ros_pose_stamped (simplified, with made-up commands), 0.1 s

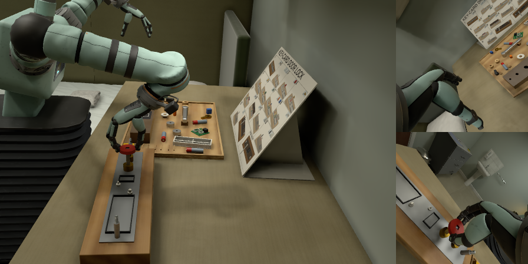R 372 -533 929, 0 3 -100, -100 0 0, 31, tips 13 17 105, 20 61 105, 5 60 106. L 383 131 1068, 0 0 -100, -100 0 0, 81, tips 13 10 103, 18 -89 104, 3 -90 105. Base. Camera 411 -1320 1327, 14 90 -41, 99 -13 5
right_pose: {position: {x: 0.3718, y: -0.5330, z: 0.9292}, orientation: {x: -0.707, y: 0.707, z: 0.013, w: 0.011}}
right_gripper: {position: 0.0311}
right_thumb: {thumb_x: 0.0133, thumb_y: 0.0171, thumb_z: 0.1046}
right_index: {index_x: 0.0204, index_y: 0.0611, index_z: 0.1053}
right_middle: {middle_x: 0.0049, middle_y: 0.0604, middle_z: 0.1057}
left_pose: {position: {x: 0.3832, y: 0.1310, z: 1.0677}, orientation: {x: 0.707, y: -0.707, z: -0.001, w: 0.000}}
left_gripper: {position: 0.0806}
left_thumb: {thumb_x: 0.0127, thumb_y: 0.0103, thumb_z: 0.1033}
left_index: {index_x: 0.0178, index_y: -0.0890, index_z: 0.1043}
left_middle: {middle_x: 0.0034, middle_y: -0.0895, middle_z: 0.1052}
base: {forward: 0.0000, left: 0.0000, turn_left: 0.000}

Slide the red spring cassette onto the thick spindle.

right_pose: {position: {x: 0.3720, y: -0.5330, z: 0.9294}, orientation: {x: -0.707, y: 0.707, z: 0.013, w: 0.011}}
right_gripper: {position: 0.0165}
right_thumb: {thumb_x: 0.0152, thumb_y: 0.0355, thumb_z: 0.1004}
right_index: {index_x: 0.0193, index_y: 0.0525, index_z: 0.1034}
right_middle: {middle_x: 0.0048, middle_y: 0.0519, middle_z: 0.1033}
left_pose: {position: {x: 0.3833, y: 0.1311, z: 1.0677}, orientation: {x: 0.707, y: -0.707, z: -0.001, w: 0.001}}
base: {forward: 0.0000, left: -0.0001, turn_left: 0.000}
